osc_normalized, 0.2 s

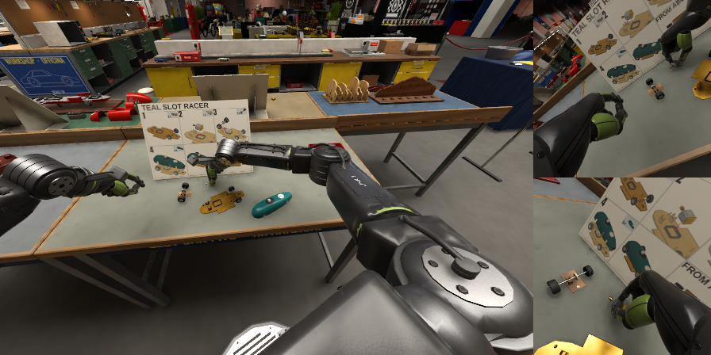R 647 -109 24, 0 21 -98, 100 2 0, 4, tips 20 34 124, 15 63 125, 7 45 63, -10 43 56, -22 42 51. L 589 137 116, 0 1 -100, -94 34 0, 0, tips 33 -78 94, 29 -110 121, 6 -41 64, -10 -38 58, -22 -38 54. Base. Head -30 43. Camera 96 -41 528, 63 -37 -69, -50 -86 0

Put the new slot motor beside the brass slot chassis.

[0.000, -0.001, -0.012, 0.000, 0.000, 0.000, 1.00, 0.000, 0.000, 0.000, 0.000, 0.000, 0.000, 0.000, 0.000, 0.000, 0.000, 0.000, 0.000, 0.000, 0.000, 0.000, 0.000, 0.000, 0.000, 0.000, 0.000, 0.000, 1.00, 0.000, 0.000, 0.000, 0.000, 0.000, 0.000, 0.000, 0.000, 0.000, 0.000, 0.000, 0.000, 0.000, 0.000, 0.000, 0.000, 0.000, 0.000, 0.000, 0.000]
